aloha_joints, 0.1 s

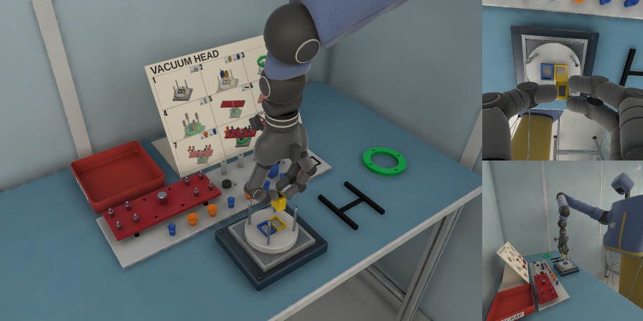R joints 123 25 -126 121 -60 16 -97, 641 -102 146, 0 -3 -100, 12 -99 3, 11, tips 0 -18 158, 15 15 160, -15 15 160. Torso joints 661. Base. Camera 101 261 755, 70 -35 -63, -45 -89 0
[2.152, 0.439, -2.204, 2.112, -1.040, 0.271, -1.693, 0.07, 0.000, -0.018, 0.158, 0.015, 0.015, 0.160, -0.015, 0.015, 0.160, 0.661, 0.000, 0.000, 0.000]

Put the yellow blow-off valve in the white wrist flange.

[2.135, 0.433, -2.207, 2.112, -1.036, 0.250, -1.686, 0.00, 0.000, -0.012, 0.156, 0.015, 0.011, 0.158, -0.015, 0.011, 0.158, 0.661, 0.000, 0.000, 0.000]
